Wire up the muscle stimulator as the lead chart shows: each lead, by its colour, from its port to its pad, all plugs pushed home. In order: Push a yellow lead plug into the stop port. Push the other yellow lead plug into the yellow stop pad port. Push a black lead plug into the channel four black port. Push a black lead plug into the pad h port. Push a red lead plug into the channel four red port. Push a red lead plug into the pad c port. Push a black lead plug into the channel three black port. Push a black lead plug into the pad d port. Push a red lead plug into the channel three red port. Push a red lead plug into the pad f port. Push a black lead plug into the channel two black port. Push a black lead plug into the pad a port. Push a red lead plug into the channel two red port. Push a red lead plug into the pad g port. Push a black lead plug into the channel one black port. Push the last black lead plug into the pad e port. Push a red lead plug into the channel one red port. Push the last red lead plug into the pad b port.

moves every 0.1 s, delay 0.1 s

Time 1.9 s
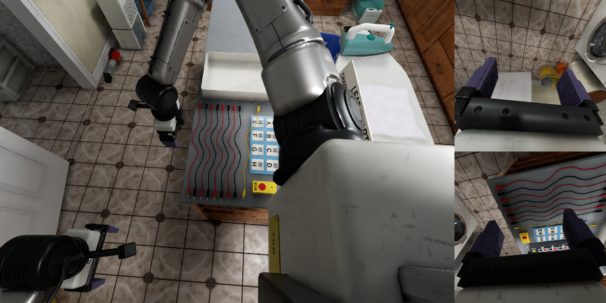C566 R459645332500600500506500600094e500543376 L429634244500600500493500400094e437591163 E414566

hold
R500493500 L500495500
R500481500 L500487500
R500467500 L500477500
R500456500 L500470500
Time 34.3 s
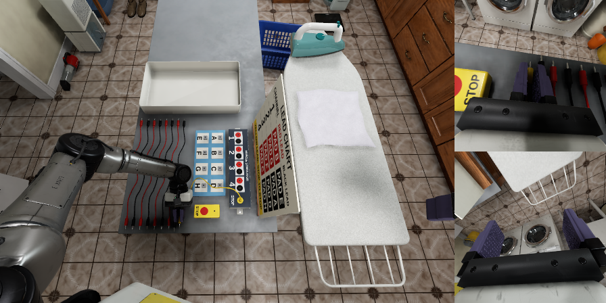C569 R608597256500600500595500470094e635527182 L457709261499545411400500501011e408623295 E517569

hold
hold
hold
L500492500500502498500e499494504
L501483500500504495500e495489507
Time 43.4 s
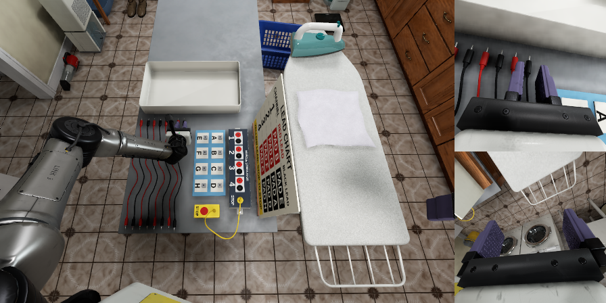C569 R608596256500600500595500470094e635527182 L454702362499546589600500501021e410615302 E517569

hold
L500505511501501500496
L500510521
L500513517
L500512507
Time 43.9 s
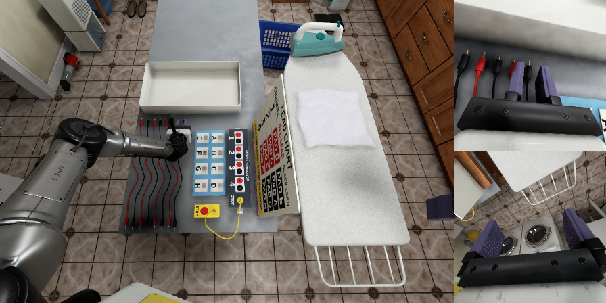C569 R608596256500600500595500470094e635527182 L454705368500545589600500500021e415618301 E517569

L499509501
L500505500
hold
hold
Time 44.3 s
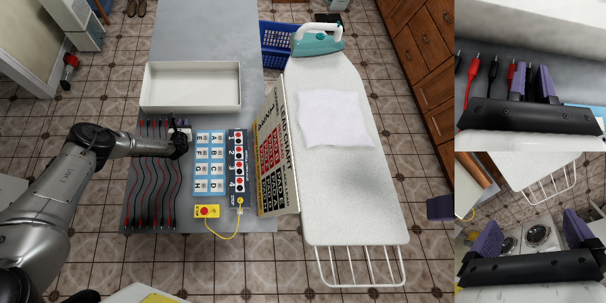C569 R608596256500600500595500470094e635527182 L454708368500545589600500500017e416620300 E517569

L500501500499500500483
hold
L498501500500500500500
hold
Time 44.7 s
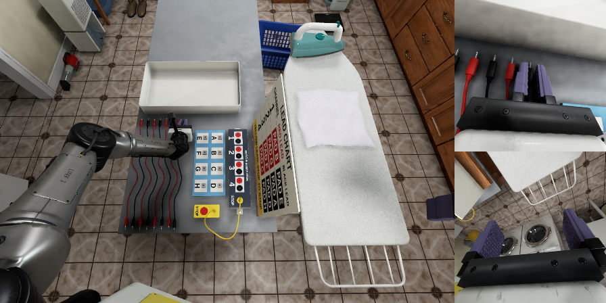C569 R608596256500600500595500470094e635527182 L454709368500545589600500500011e416620300 E517569

hold
hold
L500491499498499499500
L501479497497498498500e487480509
L505467495494496496500
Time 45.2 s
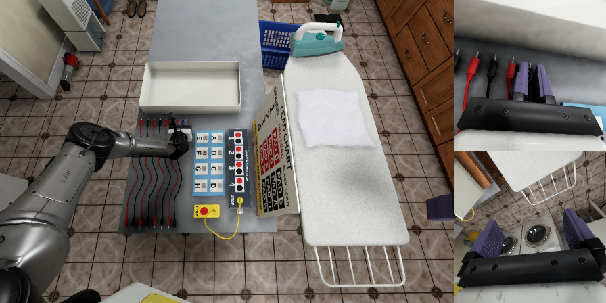C569 R608596255500600500595500470094e635527182 L454706368500547588600499501010e413616302 E517569

L510461489489494494500
L516458481485492492500
L522458474483490490500
L527462469482489489500
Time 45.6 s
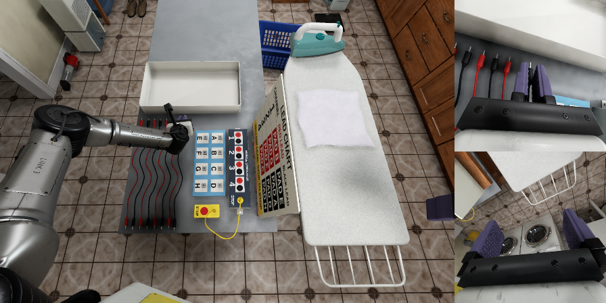C569 R608597256500600500595500470094e635527182 L459689361497562578599490512010e404602306 E517569

L529467465480489489500e497477508
L531472463479489488500
L533476462479488488500
L533482459479488488500
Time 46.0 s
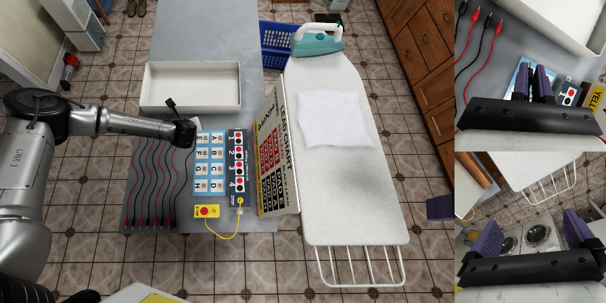C569 R608597256500600500595500470094e635527182 L472675346498583556592480533010e404595309 E517569

L534485458479488488500
L535488458479488488500
L536491457479488487500
L537494454479488487500e513510501
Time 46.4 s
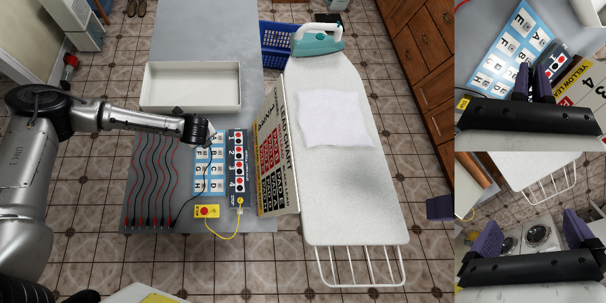C569 R608597256500600500595500470094e635527182 L487669327507596528580478556010e408597310 E517569

L536497454479488488500e514513500
L538503454479488488500e515519498
L537512454480489488500
L533525459481490489500
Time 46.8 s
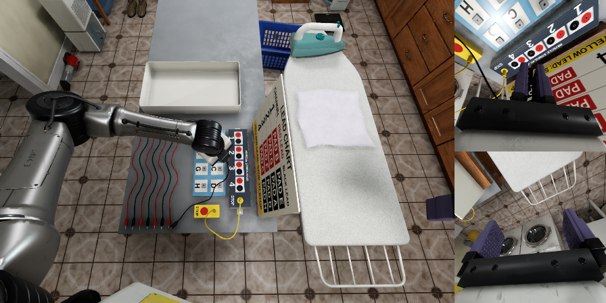C569 R608597256500600500595500470094e635527182 L503669307522598500565486575010e415605309 E517569

L528536465482490489500
L519541475485491491500
L511540486489493493500
L505533494494496495500
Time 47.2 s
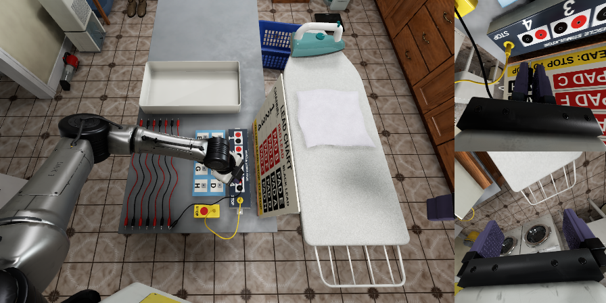C569 R608596256500600500595500470094e635527182 L513684293537591480552498585010e419619302 E517569

L501525497497498498500
L500516499
L500510501
hold
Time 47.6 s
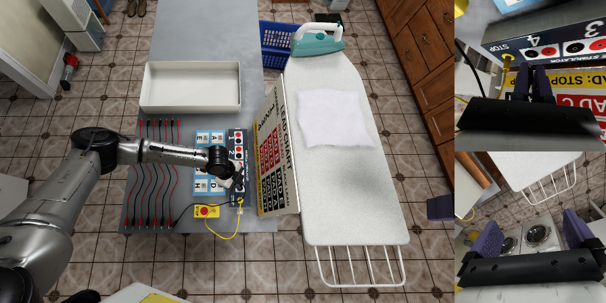C569 R608596256500600500595500470094e635527182 L514694292540589477550500587010e420623299 E517569

hold
hold
L500500500
hold
L499501500
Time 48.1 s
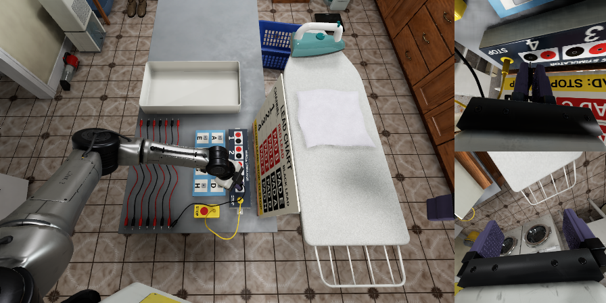C569 R608596256500600500595500470094e635527182 L514695292540589477550500587010e420623299 E517569

L498503500
L498504500
L499505500
L500506500
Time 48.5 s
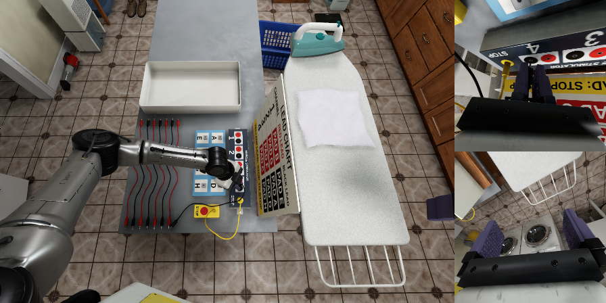C569 R608596256500600500595500470094e635527182 L514696292540589477550500587010e420624299 E517569

L500507500
L500509500500500500500
L500512500
L500511500
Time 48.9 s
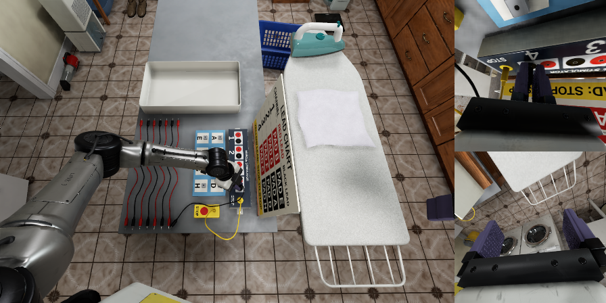C569 R608596256500600500595500470094e635527182 L514699292541588477550500587010e421625298 E517569

hold
L499504500
L499501500
L500499500
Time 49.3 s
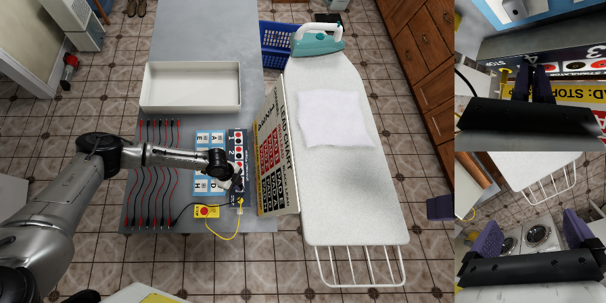C569 R608597256500600500595500470094e635527182 L514700292541588477550500587010e421626297 E517569

hold
hold
L499499500500500500514
L499499500500500500510
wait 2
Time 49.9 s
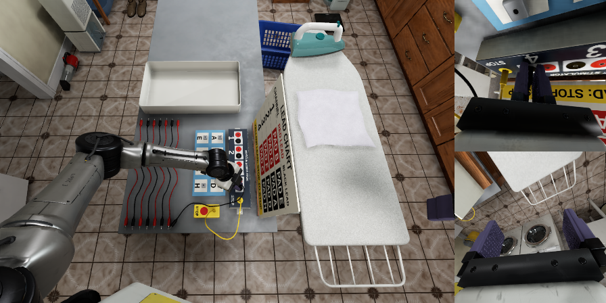C569 R608596256500600500595500470094e635527182 L514700292540589477550500587010e421626298 E517569

hold
hold
L499495501
L495485503e493489506
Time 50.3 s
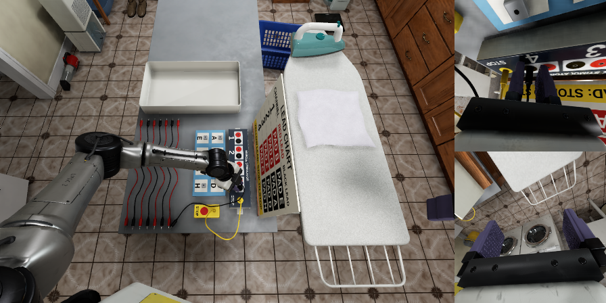C569 R608596256500600500595500470094e635527182 L514699292540589477550500587020e420625298 E517569

L489473506499499501500
L485463508497497503500
L482459506493494507500
L479459504488489513500
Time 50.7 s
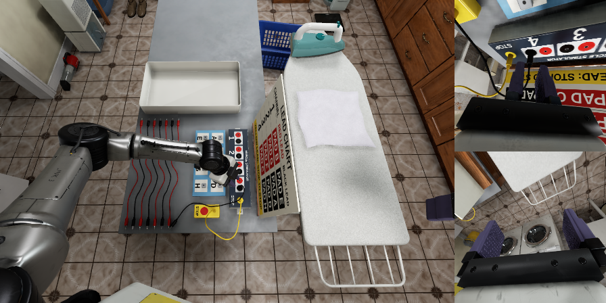C569 R608597256500600500595500470094e635527182 L507684295537590475545507589020e413617302 E517569

L475462500485486518500
L471469494485486520500
L468480487486487522500
L466492481487487523500e493489503
